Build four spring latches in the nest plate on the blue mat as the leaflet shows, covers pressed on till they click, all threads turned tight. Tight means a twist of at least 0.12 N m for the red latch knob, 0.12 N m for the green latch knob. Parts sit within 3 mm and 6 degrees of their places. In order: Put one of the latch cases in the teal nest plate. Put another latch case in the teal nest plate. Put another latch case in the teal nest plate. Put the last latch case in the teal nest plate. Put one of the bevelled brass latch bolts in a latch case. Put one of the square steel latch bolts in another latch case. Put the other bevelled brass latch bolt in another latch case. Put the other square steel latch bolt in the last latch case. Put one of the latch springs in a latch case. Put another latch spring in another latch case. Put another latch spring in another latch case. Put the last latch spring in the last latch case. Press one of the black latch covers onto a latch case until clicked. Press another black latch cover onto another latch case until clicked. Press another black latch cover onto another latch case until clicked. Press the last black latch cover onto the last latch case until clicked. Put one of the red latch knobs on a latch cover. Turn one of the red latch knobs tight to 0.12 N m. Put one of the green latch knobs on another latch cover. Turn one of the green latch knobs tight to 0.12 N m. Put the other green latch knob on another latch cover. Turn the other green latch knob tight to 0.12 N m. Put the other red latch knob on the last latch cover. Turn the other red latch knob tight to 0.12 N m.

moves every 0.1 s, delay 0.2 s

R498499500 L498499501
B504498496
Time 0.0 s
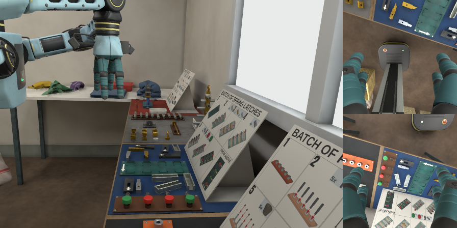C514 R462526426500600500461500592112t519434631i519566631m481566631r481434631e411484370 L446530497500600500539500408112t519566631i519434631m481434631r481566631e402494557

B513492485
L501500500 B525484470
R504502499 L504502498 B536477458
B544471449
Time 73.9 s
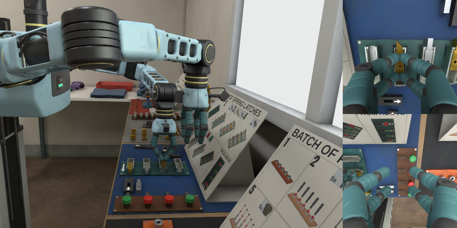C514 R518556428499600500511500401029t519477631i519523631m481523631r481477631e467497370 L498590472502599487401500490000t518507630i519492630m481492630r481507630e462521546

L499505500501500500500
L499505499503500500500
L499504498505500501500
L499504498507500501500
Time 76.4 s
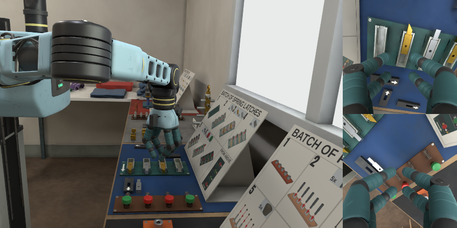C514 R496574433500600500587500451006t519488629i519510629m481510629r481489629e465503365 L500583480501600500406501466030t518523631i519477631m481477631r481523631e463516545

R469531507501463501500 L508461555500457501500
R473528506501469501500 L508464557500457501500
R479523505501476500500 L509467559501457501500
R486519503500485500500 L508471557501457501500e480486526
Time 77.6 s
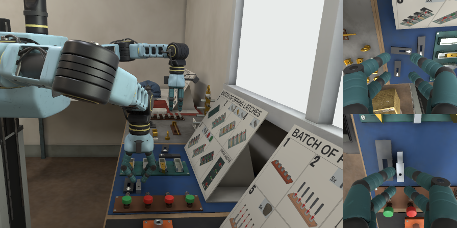C514 R481592437500600500599500511013t519485631i519515631m481515631r481486631e466511366 L507556524500600500506500400030t518523631i519477631m481477631r481523631e447504571

hold
hold
hold
R499503500
R500506500
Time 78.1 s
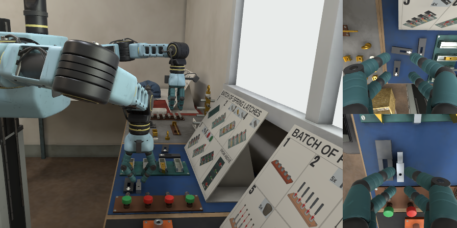C514 R481591437500600500599500510013t519485631i519515631m481515631r481486631e466511366 L508556525500600500511500401030t518523631i519477631m481477631r481523631e446504572

R500511500500499500500
R500514500e503503504
R499514500
R499511500
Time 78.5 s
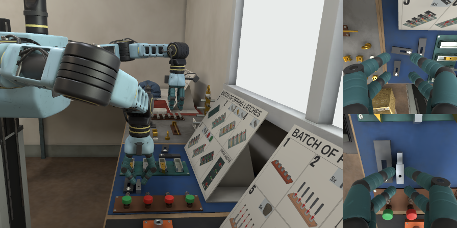C514 R481594437500600500599500511013t519485631i519515631m481515631r481486631e466511366 L508556525500600500511500401030t518523631i519477631m481477631r481523631e446504572

hold
R499503500
hold
hold
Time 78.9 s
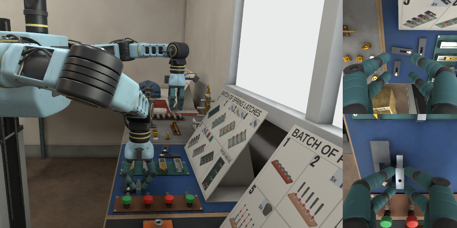C514 R481597437500600500599500511013t519485631i519515631m481515631r481486631e467512368 L508556525500600500511500401030t518523631i519477631m481477631r481523631e446504572

hold
Rt500505500i500496500m500496500r500504500
hold
Rt500505499i500496500m500496500
Rt500500499i500501500m500498500r500499500
Rt500506497i500492497m500492497r500507497
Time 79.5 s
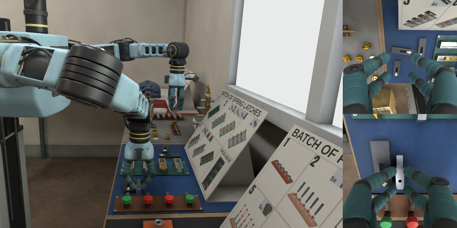C514 R481598437500600500599500511008t519488632i519513631m481513631r481488631e467513368 L508556525500600500511500401030t518523631i519477631m481477631r481523631e446504572

hold
hold
R499499500t500503499i500495498m500495498r500505498
R499497500t500504499i500495498m500495498r500506498
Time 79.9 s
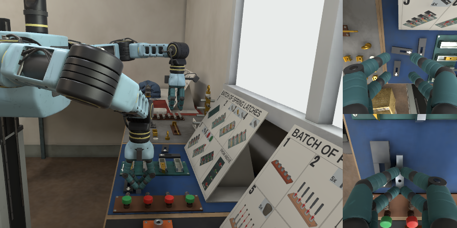C514 R481597437500600500599500511000t519493629i519507629m481507629r481492629e467512368 L508556525500600500511500401030t518523631i519477631m481477631r481523631e446504572

R499495500t500505498i500493497m500493497r500507497
R499490500i500492496m500492496r500508496
R500486501t500506498i500490496m500491496r500509496
R503483504500505499500t500507497i500489495m500490495r500510495
R507481509501513500500i500488494m500488494r500512494
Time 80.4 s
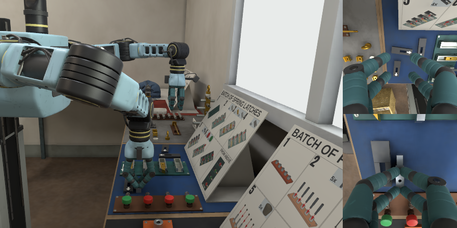C514 R481597437500600500599500511000t519493629i519508629m481507629r481493629e467512367 L508556525500600500511500401030t518523631i519477631m481477631r481523631e446504572

R512482515501525500500t500509496i500487493m500487493r500513494
R516486521502538500500i500486493m500486493r500514493
R519489525502549499500t500510495i500485492m500485492r500515492
R520492527502557499500t500511494i500483491m500484491r500516491e513501524
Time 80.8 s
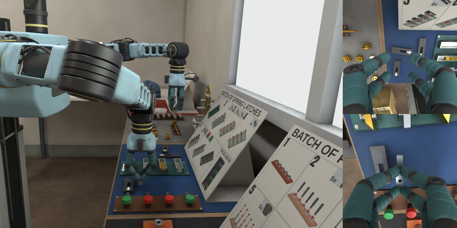C514 R483591438500600500600500503000t519493630i519507630m481507629r481493629e468510368 L508556525500600500511500401030t518523631i519477631m481477631r481523631e446504572

R521493527502561498500t500512494i500482490m500482490r500517490e513500526
R521493527502564498500e512500526
R521495527502565497500e512502527
R521497528502565497500e511502529
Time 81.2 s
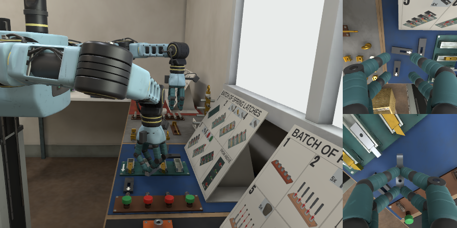C514 R490588448501600502582500443000t519493630i519508630m481507629r481493629e472510375 L508556525500600500511500401030t518523631i519477631m481477631r481523631e446504572

R521499528502565496500
R521501528501565496500
R521503528500565496500
R521505528500565496500
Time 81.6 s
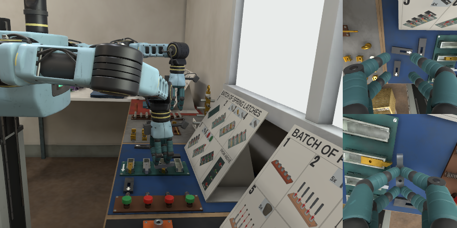C514 R498587457505600501523500403000t519493630i519508630m481507629r481493629e476511385 L508556525500600500511500401030t518523631i519477631m481477631r481523631e446504572

R520505527499565496500
R519505525499565497500
R517504521498564497500
R514504518498561497500
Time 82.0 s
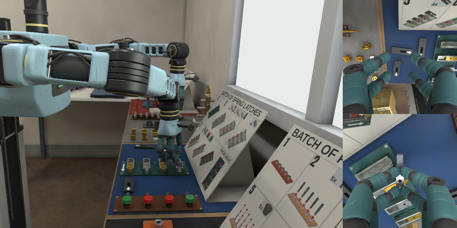C514 R504588464507600496460499409000t519493630i519508630m481507629r481493629e478513398 L508556525500600500511500401030t518523631i519477631m481477631r481523631e446504572

R511503514498553498500
R508502510499542498500
R504501506499529499500
R502500503500517499500
